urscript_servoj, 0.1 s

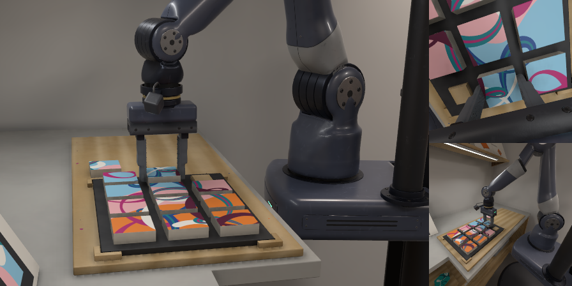R joints -30 26 104 0 51 -72, 378 187 40, -1 0 -100, 98 21 -1, 54. Torso joints 426. Camera 323 1143 338, -3 -97 -25, -100 3 2
servoj([-0.5264, 0.4496, 1.8165, 0.0048, 0.8830, -1.2593])
rq_move(129)
set_torso([0.426])

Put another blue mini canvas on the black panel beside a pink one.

servoj([-0.5279, 0.4626, 1.8211, 0.0047, 0.8646, -1.2577])
rq_move(150)
